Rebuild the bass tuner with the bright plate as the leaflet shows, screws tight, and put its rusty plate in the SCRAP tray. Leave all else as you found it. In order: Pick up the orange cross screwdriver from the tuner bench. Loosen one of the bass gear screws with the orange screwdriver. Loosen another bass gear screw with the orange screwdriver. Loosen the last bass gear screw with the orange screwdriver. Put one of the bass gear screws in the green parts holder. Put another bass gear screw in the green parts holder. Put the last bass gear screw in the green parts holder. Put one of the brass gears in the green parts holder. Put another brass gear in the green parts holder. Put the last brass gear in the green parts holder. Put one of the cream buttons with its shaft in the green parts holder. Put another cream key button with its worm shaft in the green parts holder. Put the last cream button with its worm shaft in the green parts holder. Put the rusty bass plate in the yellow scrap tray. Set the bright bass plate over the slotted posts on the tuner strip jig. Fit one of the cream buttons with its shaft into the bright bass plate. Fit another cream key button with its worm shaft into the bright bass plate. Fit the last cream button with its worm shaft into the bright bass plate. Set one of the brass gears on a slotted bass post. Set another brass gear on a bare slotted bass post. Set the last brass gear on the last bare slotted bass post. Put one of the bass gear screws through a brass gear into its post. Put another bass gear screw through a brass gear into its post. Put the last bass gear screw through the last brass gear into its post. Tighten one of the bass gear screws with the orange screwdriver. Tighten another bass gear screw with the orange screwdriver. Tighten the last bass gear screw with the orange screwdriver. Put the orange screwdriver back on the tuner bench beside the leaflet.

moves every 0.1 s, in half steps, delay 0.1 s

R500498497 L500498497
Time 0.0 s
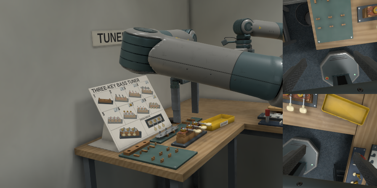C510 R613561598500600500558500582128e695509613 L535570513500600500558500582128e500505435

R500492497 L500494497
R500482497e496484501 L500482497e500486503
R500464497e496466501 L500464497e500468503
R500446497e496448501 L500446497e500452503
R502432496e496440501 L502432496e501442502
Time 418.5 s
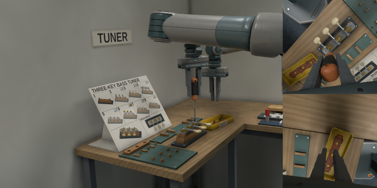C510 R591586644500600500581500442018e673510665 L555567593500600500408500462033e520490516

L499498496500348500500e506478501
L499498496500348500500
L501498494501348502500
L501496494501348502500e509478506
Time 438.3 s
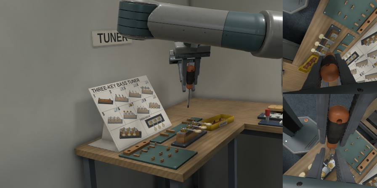C510 R545556558502590457400500496026e602494648 L545546552498590543400500495033e499485453

R501512492
R502506496
hold
hold
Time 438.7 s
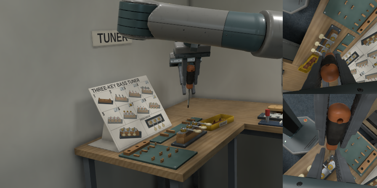C510 R544558557502590457400500496026e602496648 L545546552498590543400500495033e499485453

R502498499500500500474
hold
hold
hold
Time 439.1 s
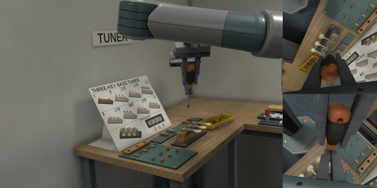C510 R544558557502590457400500496005e602496648 L545546552498590543400501495033e499485453

hold
hold
L502498499500500500525
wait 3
L503488493
L503468483
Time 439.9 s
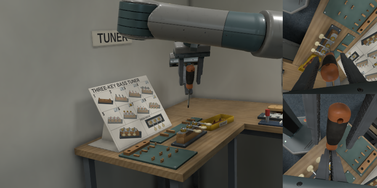C510 R544558557502590457400500496005e602496647 L545546552499590543400501495058e499485453

L504440471
L503412459
R505502514505496504500 L490406441
R506510540515488507500 L468418422
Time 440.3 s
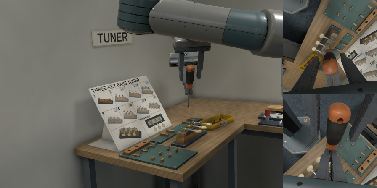C510 R544558557502590457400500496005e602496647 L545539549499590543400501495058e500480449

R506522579526478513500 L442446409e517496371
R505534619539466521500 L421474404
R505542650548458527500 L419492412
R504546673556452532500 L434502429
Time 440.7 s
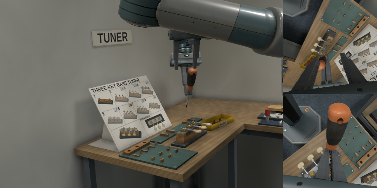C510 R545561567500595468401495485005e605494649 L537528536498590543400500495058e503478431

R505546682560448534500e571490536 L456502455
R504546687563446534500e581498539 L478502476
R504544687563446534500e592504541
R503542686561446535500e601520540
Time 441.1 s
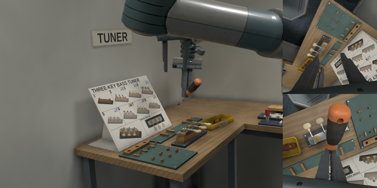C510 R545569595487599497411487456005e616493655 L528529527499590543400501496058e506482417

R499542684561448535500e611530540
R496542680560448534500e616538536
R480548670553454531500
R458558656544464525500
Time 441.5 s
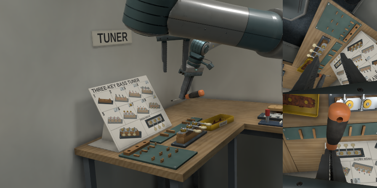C510 R544576625465591522431491428004e633497662 L528529526499590543400501495058e506482417

R431572636531476517500
R405582615517486510500e463548492
R390590598e427544483
R385594587e407546475 L500498497
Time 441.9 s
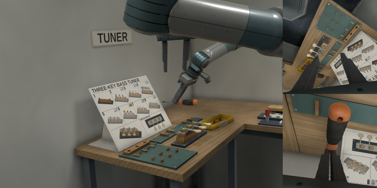C510 R535587649451581532445500417005e640505664 L528529526498590543400500495058e506482417

R404598569e410552472
R436600545e428558474
R468592520e455554480
R487570506
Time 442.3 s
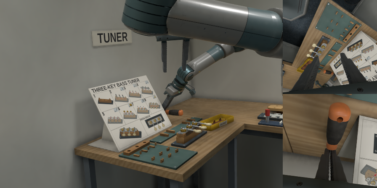C510 R519603661451581532446500416005e627512660 L527529526499590543400501495058e506482417

R497546500501500502500
R499524498
hold
hold
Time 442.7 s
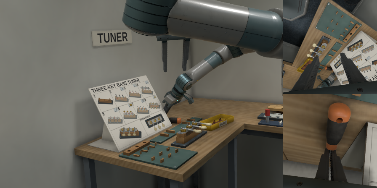C510 R517613663450580532446500416005e624518658 L528529526498590543400500495058e506482417

hold
hold
R500502497500500500519
hold
hold
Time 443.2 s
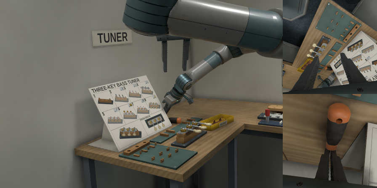C510 R517613662450581532446500416010e624518658 L528529526499590543400501495058e506482417

R502500499
R502492499
R502478499
R503454498
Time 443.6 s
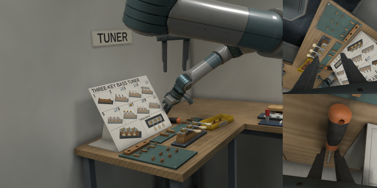C510 R517613662450581532446500416024e624518658 L528529526499590543400501495058e506482417

R507428495
R528410478e529452514
R563400454e556446522
R594404432e572452523
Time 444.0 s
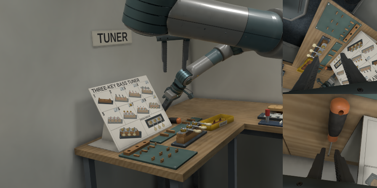C510 R518604662450580532446500416024e627513660 L528529526499590543400501495058e506482417

R610412421e582460523
R602424426500500500536e570468517
R584442439e554476511
R556462458
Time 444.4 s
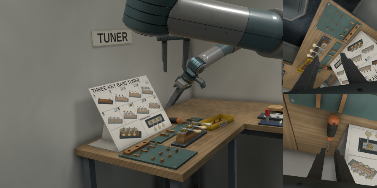C510 R534589651450580533446500416032e639506663 L528529526499590543400501495058e506483417

R530480477
hold
hold
hold
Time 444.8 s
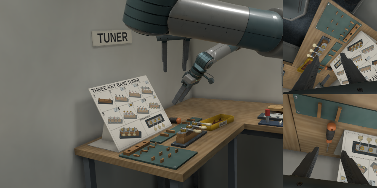C510 R540585646450580533446500416060e644504664 L528529526499590543400501495058e506482417

hold
hold
hold
hold
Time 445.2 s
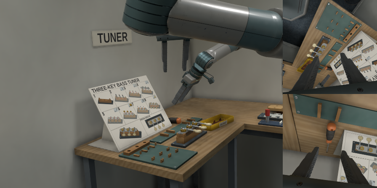C510 R540585646450580532446500416060e644504664 L528529526499590543400501495058e506482417

hold
hold
hold
hold
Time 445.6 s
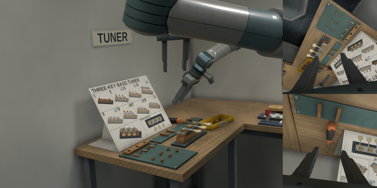C510 R540585646450580532446500416060e644504664 L528529526499590543400501495058e506482417

done
